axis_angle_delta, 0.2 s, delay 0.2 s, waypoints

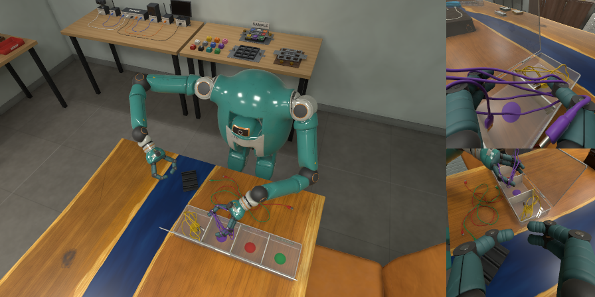R 455 -253 966, 32 71 -63, 91 -41 0, 20, tips 0 -19 130, 12 18 131, -12 18 131. L 563 14 879, 64 -63 -44, -71 -71 0, 88, tips 0 53 145, 12 -52 147, -12 -52 147. Base. Camera 1057 302 2017, -60 -28 -75, -37 93 -4

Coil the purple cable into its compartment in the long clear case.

right position: 0.0 0.0 0.0; rotation: -0.60 0.72 0.35 0.1; gripper: 1.9; thumb: 0.0 0.0 0.0; index: 0.0 0.0 0.0; middle: 0.0 0.0 0.0
left position: -0.3 0.8 -1.1; rotation: 0.73 0.69 0.00 6.1; gripper: 8.8; thumb: 0.0 0.0 0.0; index: 0.0 0.0 0.0; middle: 0.0 -0.1 0.0
base: 0.0 0.0 0.0
